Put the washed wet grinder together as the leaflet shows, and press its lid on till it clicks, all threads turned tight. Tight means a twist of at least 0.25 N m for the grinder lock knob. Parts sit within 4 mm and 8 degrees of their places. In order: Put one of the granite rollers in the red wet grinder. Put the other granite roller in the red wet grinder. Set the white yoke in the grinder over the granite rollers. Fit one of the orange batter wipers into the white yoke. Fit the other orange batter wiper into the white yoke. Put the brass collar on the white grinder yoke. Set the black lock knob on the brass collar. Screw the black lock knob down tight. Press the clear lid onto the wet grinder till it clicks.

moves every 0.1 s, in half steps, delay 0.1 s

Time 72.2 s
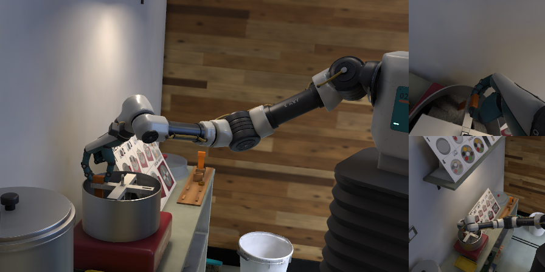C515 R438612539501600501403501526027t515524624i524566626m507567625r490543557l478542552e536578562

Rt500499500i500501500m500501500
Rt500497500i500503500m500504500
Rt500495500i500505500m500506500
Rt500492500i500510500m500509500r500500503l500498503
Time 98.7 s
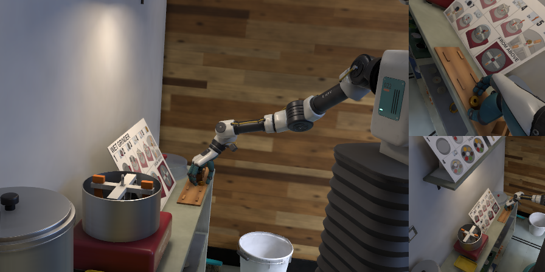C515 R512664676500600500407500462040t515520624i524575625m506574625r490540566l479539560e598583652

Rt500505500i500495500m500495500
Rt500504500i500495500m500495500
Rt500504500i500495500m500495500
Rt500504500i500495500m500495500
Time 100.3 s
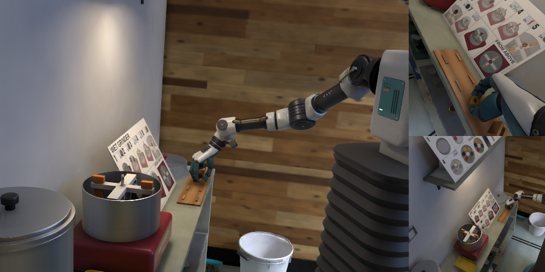C515 R512657676501600500407501462019t516529624i523563626m507563626r491540560l480540554e603579657

R476404458502508486500t500510497i500495498m499494497r500501497l500500498
R473404455502510488500t500511497i500494498m499493497
R471404451501512492500l500501499
R471406451501512494500i499496499m500494498r499501499
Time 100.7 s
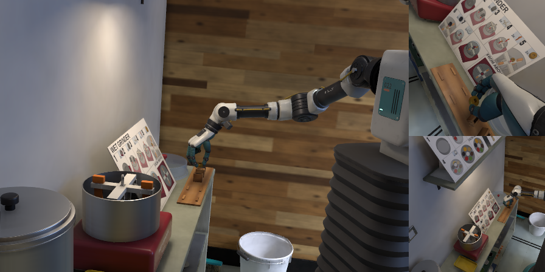C515 R507638668510600501406510468018t515529624i524561625m506563625r491541557l479540552e602574661

R473406451502512498500l500501499
R475406452502514500500
R479406452502514502500r500502499l500501499
R480402450501514506500
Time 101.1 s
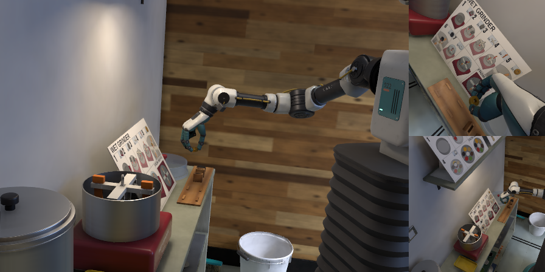C515 R502621659511599502404511476018t515530624i524562625m506563625r490542556l479541551e600572661

R483402453501514508500
R487402453499516508500
R489402456498516510500
R492406458498516510500
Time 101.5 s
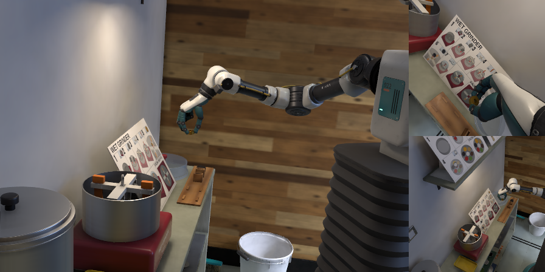C515 R498602650506600501401506487018t515530624i524562625m506563625r490543556l478542551e597570660

R495426467499512508500
R498450477499508506500
R500476488
hold
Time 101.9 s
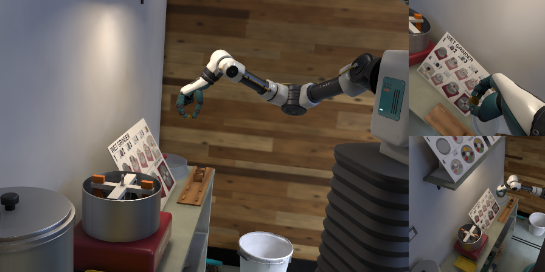C515 R496586643500600500400500496018t515530624i524562625m506563625r490543556l478542551e593569658

hold
hold
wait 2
R500498498
hold
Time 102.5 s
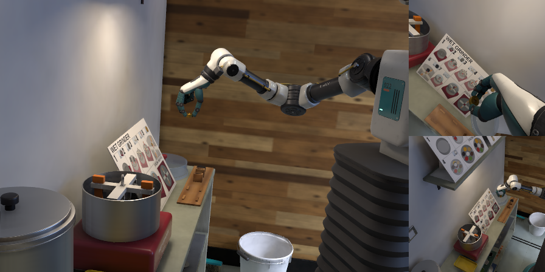C515 R496586643500600500400500496018t515530624i524562625m506563625r490543556l478542551e593570658

hold
hold
hold
B500500507
B501499519
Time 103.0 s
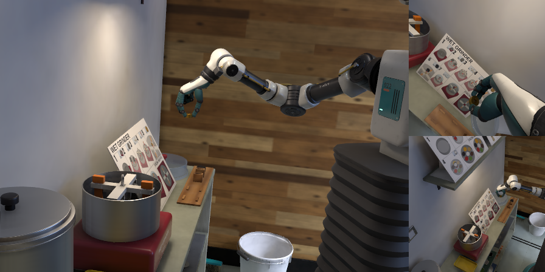C515 R495586642500600500400500495018t515530624i524562625m506563625r490543556l478542551e592570657

B502498533
B503498545
B504498556
B504497565
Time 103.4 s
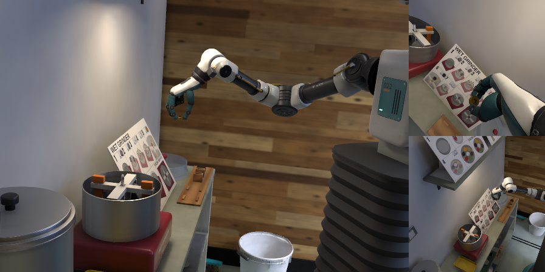C515 R486586626500600500401500485018t515530624i524562625m506563625r490543556l478542551e583570652

B504497574
B504497577
B505497579
B505497576
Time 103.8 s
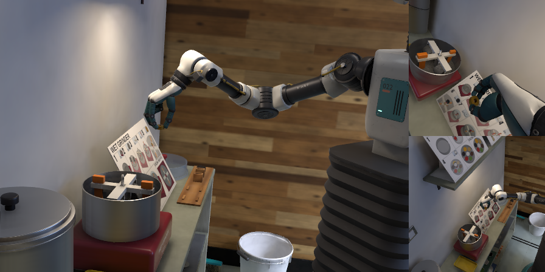C515 R471586585500600500407500462018t515530624i524562625m506563625r490543556l478542551e557570632

B505497573
B504497567
B503498557
B503498547
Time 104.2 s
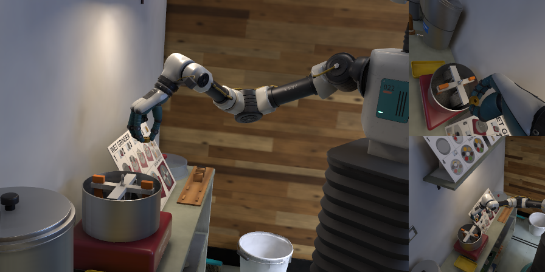C515 R467586549500600500417500445018t515530624i524562625m506563625r490543556l478542551e542570612

B502499533
B501499520
hold
hold
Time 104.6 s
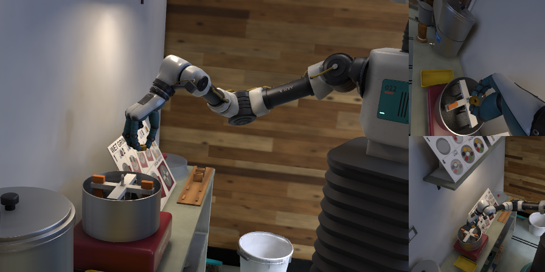C515 R467586537500600500421500439018t515530624i524562625m506563625r490543556l478542551e538570605

hold
R503496500
hold
hold
R473502496500500508500
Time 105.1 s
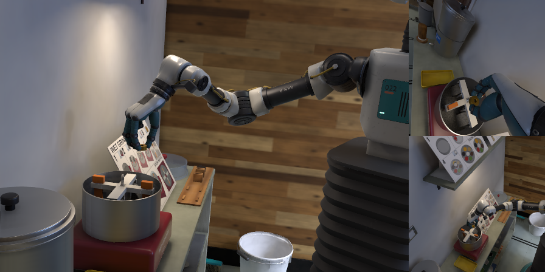C515 R467586537500600500420500439018t515530624i524562625m506563625r490543556l478542551e538570605

R445510494500502514500
R443536493500502506500
R459558494501500496500
R477566495500498492500
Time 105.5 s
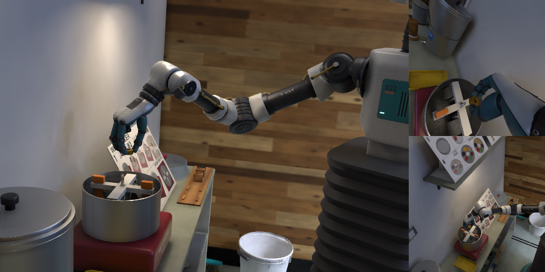C515 R456593536497600501420498440018t515530624i524562625m506563625r490543556l478542551e538575594

R491560497
R500540500499500499500
R504522501
R503506500
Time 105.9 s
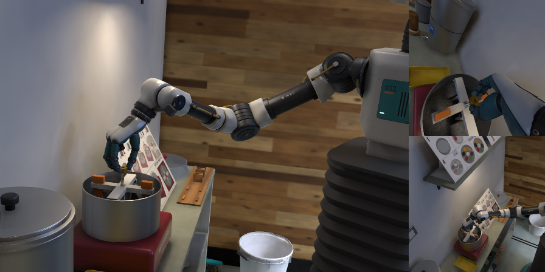C515 R455603536500600500420500439018t515530624i524562625m506563625r490543556l478542551e539578592

hold
hold
hold
hold
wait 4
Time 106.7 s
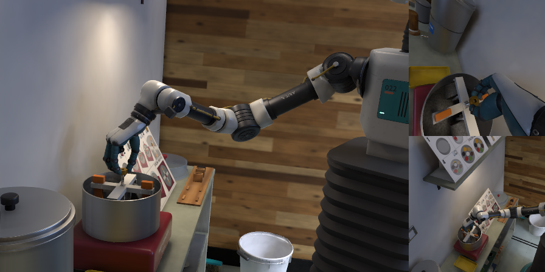C515 R455604536500600500420500439018t515530624i524562625m506563625r490543556l478542551e540579591

R504496504
R506498506
hold
Rt499511497i499495498m500493497
R504498499
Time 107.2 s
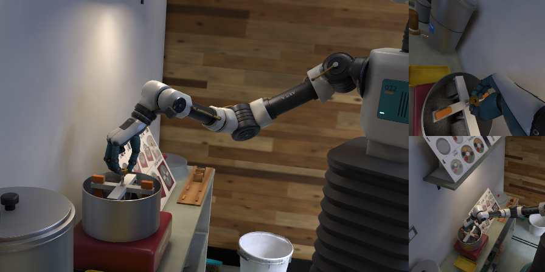C515 R455604537500600500420500439018t515530624i524562625m506563625r490543556l478542551e540579593

R504502499
R503504500
R501504501
hold
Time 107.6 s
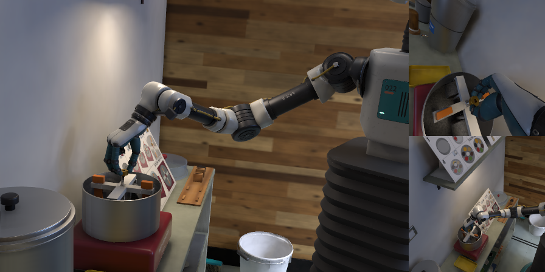C515 R455605536500600500420500439018t514529624i524561625m506563625r490543556l478542551e540579592

hold
hold
R504510501
R504522501
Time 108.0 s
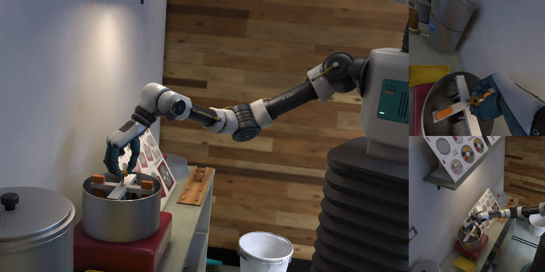C515 R455606537500600500420500439018t514529624i524561625m506563625r490543556l478542551e540579592

R504528501
R503522500
R503514500t501511497
R503506500
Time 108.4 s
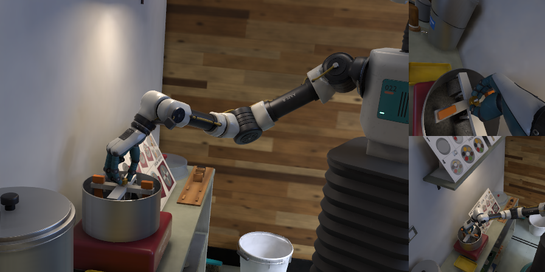C515 R455612536500600500420500439018t514530624i524561625m506563625r490543556l478542551e542581592

hold
hold
hold
R504496501t501505499i499498500m500496499
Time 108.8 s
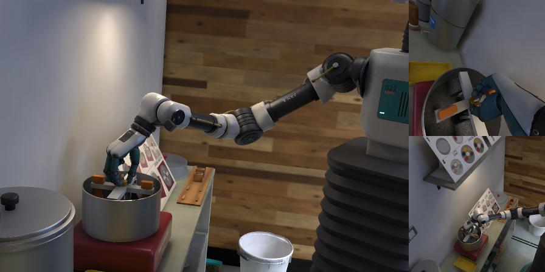C515 R455613536500600500420500439018t514529624i524561625m506563625r490543556l478542551e542582592

Rt500501500i500500501m500499500
Rt500498500i500502500m500502500
Rt499496500i500504500m500504500
Rt500490500i500511500m500511500r500499502l500499501
